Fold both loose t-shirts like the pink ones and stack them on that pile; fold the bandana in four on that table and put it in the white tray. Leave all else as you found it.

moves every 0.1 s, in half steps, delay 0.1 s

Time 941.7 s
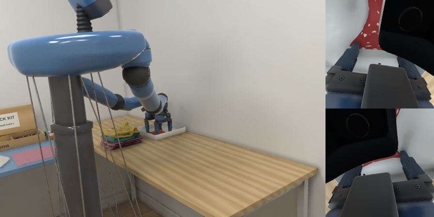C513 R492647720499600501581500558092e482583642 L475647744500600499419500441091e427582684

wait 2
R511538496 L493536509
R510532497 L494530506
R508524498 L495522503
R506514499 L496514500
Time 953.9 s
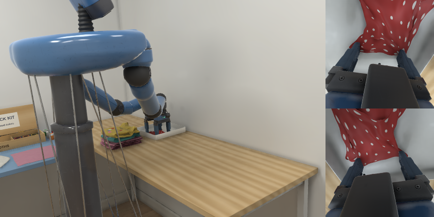C513 R490647717500600500579500562085e480588639 L475647741499600501413500450088e425589679

R499528498 L498526501
R499530498 L497528499
R499532498496498500500 L497530499
L498532501
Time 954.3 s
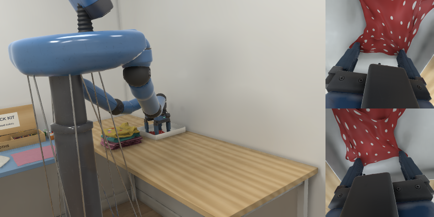C513 R490647717500600500579500562085e481587639 L475647741499600501413500450088e425589680

hold
hold
hold
R501534497496500500500 L498534501
R501536497 L498536501
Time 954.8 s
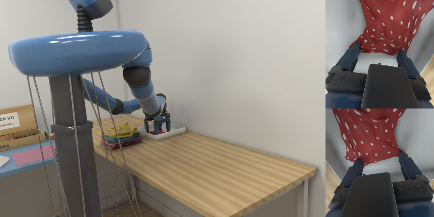C513 R490647717500600500578500562085e481587639 L475647741499600501413500450088e425588680

R502536496495502499500 L497536502498498501500
R502538496495504499500 L496538505498496501500
R504538495 L494538506498496501500
R505538492495504499500 L494538506499496503500
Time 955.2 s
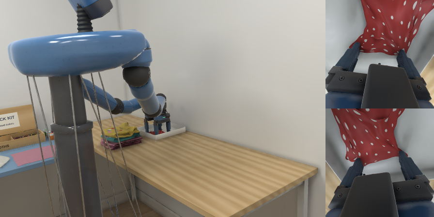C513 R490647717500600500579500561085e481587640 L475647741499600500414500449089e425588680

R505540492 L495540508499494503500
R508540493493504500500 L493540509
R507540491493504500500 L493540509499496503500
R508542490494504497500 L493540509499494503500
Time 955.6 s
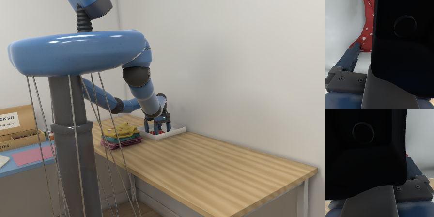C513 R491647717500600500580500559085e481587639 L475647741499600500415500447089e426587681

R510542489492506498500 L493540511
R510542489 L493538511500496504500
R510542489492504498500 L493540511502494503500
hold
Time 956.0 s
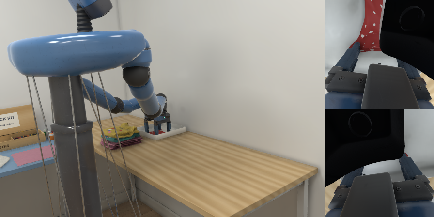C513 R491647717500600500582500557085e481588639 L474647742499600500417500444088e426587681

hold
R510544489492502498503 L493540509499498503503
R510544489492502498503 L494540510
R513544490 L493540511
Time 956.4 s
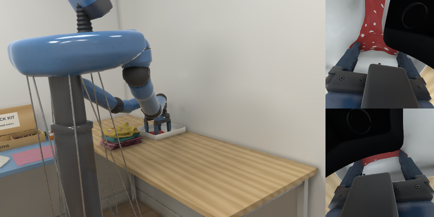C513 R491647717500600501582500557085e481588639 L474647742500600500418500443088e426587681

R513544490492504498500 L494540513502496503500
R514546489492506498505 L492538514500494504503
R514546489 L492540514500494504500
R517546490489504497505 L493540516502494503500
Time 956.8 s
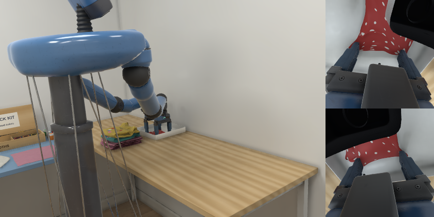C513 R491647717499600501583500555087e481588638 L474647743500600500419500442092e426586682

R517546490489506497500 L491540517500494504500
R517546490 L491540517500494504500
R517546490492504498500 L491540517502494503500
R517546490491506496500
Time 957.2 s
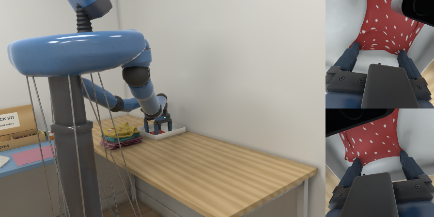C513 R492647717500600501584500554091e482587639 L474647744500600500421500439092e426585683

R517546490489504497500 L490540515500496504500
hold
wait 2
R514546489
L492542514
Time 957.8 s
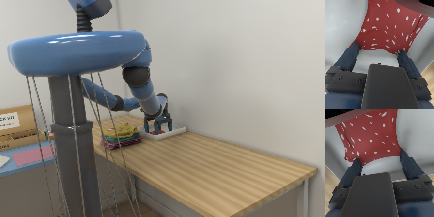C513 R492647717500600501585500553091e482587639 L474647744500600500422500438092e426584683

R516546488 L490544515
R516548488 L490544515503498505500
R517548485489504497500 L490544518
R519550484 L488544519501496506500
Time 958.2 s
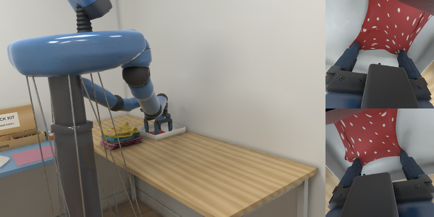C513 R492647717500600501585500553091e482587639 L474647744500600500422500437092e426584683

L488544519
R519550484 L488544519
L488544519
L487544517
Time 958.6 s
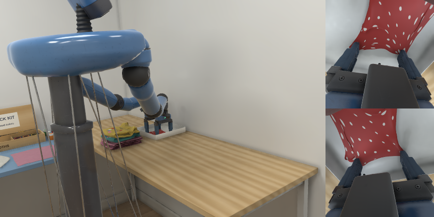C513 R492647716499600501585500552091e482588639 L474647745500600500423500437092e426583684

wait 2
R515548486 L489544513
R513548490489504497500 L490542511
R511548491 L491542508500498504500
R508546493 L491542505
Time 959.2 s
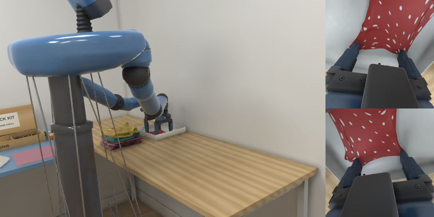C513 R493647717499600501586500552091e482588639 L474647745500600500423500437092e426583684

R506546494492502498500 L495540503
R505544497 L496540500
R505542497 L496538500499498503500
R503540498 L496536500
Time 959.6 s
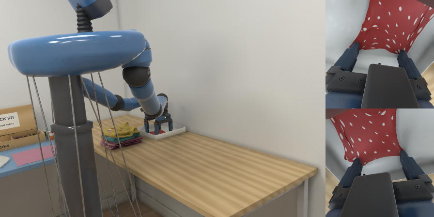C513 R493647717500600500586500552091e482587639 L474647745499600500423500436092e426584683

R503538498 L497532499
R503536498 L497530499
R503532498 L497528499
R503528498 L497524502
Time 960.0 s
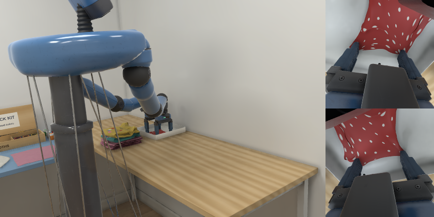C513 R492647717500600500586500551091e482587639 L474647745499600500423500436092e426585683

R503524498 L497520502
R502518496 L496514500
R502510496 L496504500
R502500496497500499500 L497494502
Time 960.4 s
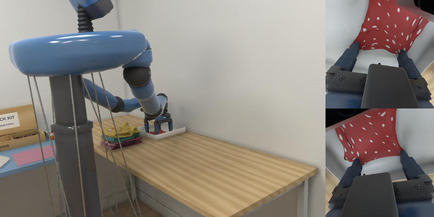C513 R492647717500600499586500551092e481587639 L474647744499600500423499436092e426586682

R503484494499498498500 L495480503502502499500
R502470492501496497500 L494466501502504496500
R501464490502496496500 L493464500502506496500
R501464490501496495500 L494466501502506496500
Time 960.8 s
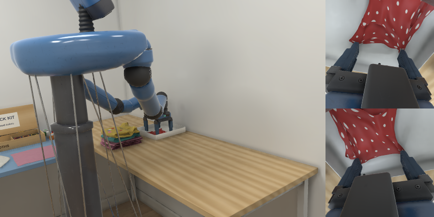C513 R493644716502600499585499553092e481589638 L473643745500600501422500437093e424588681

R500470493501496495500 L495472503502504496500
R501480495502496496500 L496478505502504496500
R502486496 L498486504
R502490499 L498490501
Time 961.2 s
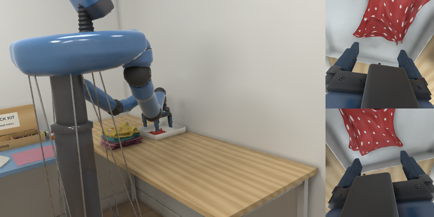C513 R493637715505600501583495555092e480592636 L472636746503600503420504440093e423589681

L500494500
hold
R500500500
hold
hold
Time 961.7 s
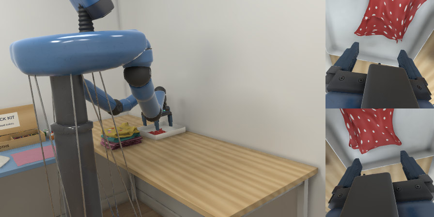C513 R493635714505600501583495555092e480591636 L472635746503600503420504440093e423589681

hold
R497504499500494500494 L500504496500502500495
R495508499499490503482 L500508493501504502482
R493512500498486504500 L498512489499506503500
R493514500498482504479 L497516488498508504469
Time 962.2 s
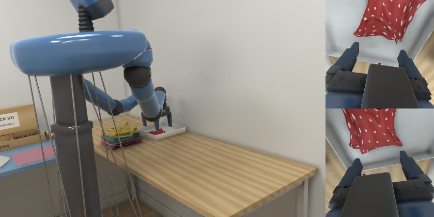C513 R493636714504600501581496559082e480592636 L472635745503600503419504441092e423590681

R491516501498480504500 L497518488496508505500
R493516500498482504500 L499518487497508506496
R493516500498488504500 L500518488
R493516500499494503500 L498520489500502500500
